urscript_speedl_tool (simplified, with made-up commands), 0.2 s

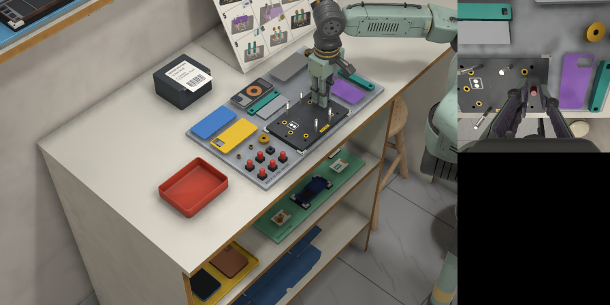R 194 1178 1288, 0 100 0, 70 0 71, 21. Base. Camera 2080, -4 73 68, 100 5 0

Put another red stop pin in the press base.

speedl(in_tool([-0.010, -0.023, -0.084, 0.00, 0.00, -0.09]), a=5)
rq_move(201)
set_base([0.000, 0.000, 0.00])
